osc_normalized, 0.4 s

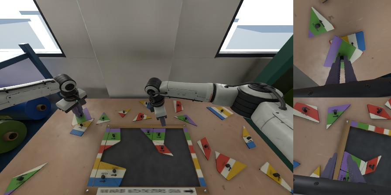R 484 -94 80, 3 -26 -97, -100 -9 0, 31. L 534 416 80, 10 25 -96, -93 36 0, 12. Base. Head 0 42. Camera 154 0 564, 74 0 -67, 0 -100 0

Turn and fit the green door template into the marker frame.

[0.125, -0.303, -0.001, 0.114, 0.011, 0.021, 0.51, -0.185, -0.545, 0.001, 0.006, 0.000, 0.399, 1.00, 0.000, 0.000, 0.000, 0.000, 0.000]
